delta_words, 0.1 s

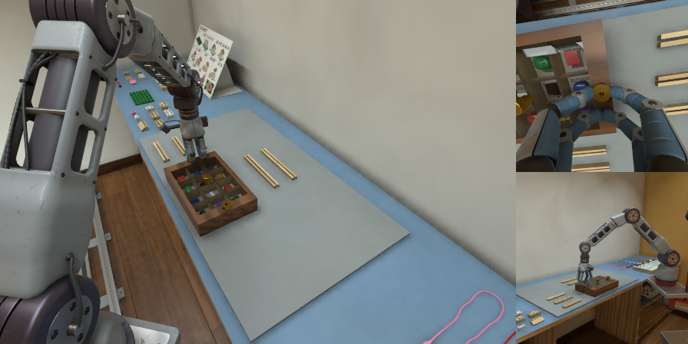R -210 561 773, 0 100 -1, -42 1 91, 20, tips 18 -18 146, 18 18 146, -18 7 142, -18 -7 142. Base. Camera 1402, 0 63 77, 100 0 0

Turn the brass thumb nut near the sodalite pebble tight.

R right 1 near 8 cw 29 close 15t500511495i500486495m500497499r500503499 B500500500
